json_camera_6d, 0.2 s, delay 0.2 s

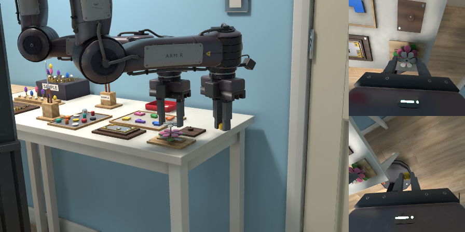R 120 22 1104, 3 96 26, 62 19 -76, 18. L -10 15 1260, 3 97 26, 83 11 -54, 51. Base. Camera 410, -3 -96 -26
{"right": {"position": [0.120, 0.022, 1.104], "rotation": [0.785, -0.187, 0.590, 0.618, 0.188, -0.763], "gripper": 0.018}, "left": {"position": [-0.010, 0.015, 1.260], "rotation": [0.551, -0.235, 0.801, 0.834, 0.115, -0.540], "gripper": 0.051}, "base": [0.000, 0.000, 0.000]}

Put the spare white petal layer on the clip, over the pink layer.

{"right": {"position": [0.120, 0.022, 1.104], "rotation": [0.785, -0.187, 0.590, 0.618, 0.188, -0.763], "gripper": 0.000}, "left": {"position": [-0.009, 0.029, 1.264], "rotation": [0.548, -0.236, 0.803, 0.836, 0.115, -0.537], "gripper": 0.049}, "base": [0.000, 0.000, 0.000]}
